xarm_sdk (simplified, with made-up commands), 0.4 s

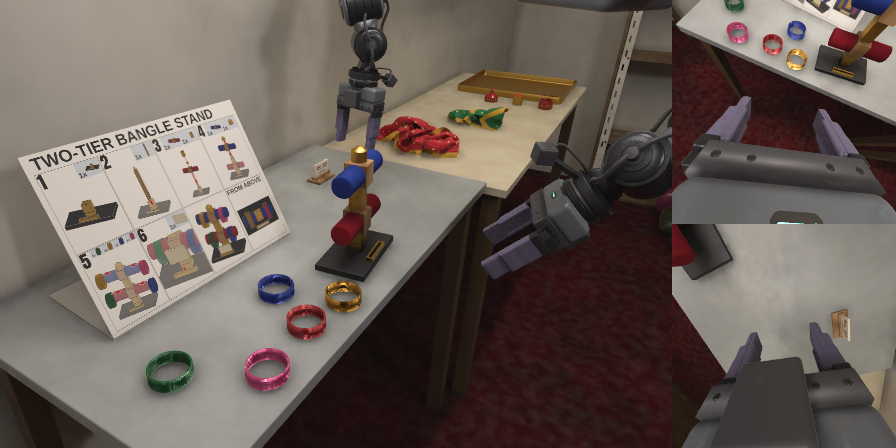R 401 -200 157, 13 2 -99, 50 -87 5, 70. L 430 320 162, 56 -45 -69, -64 -77 -1, 88. Base. Camera 890 798 532, -36 -81 -47, -92 40 1
right.set_servo_cartesian([401.0, -200.4, 156.7, 177.2, -6.8, 30.0])
right.set_gripper_position(634)
left.set_servo_cartesian([430.1, 320.1, 161.9, -178.8, -46.4, -40.5])
left.set_gripper_position(796)
base.move(0.0, 0.0, 0.0)

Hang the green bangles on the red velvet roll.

right.set_servo_cartesian([401.5, -199.7, 156.7, 177.2, -6.8, 30.0])
left.set_servo_cartesian([430.6, 321.1, 162.5, -178.8, -46.4, -40.6])
base.move(15.3, 59.5, -11.5)
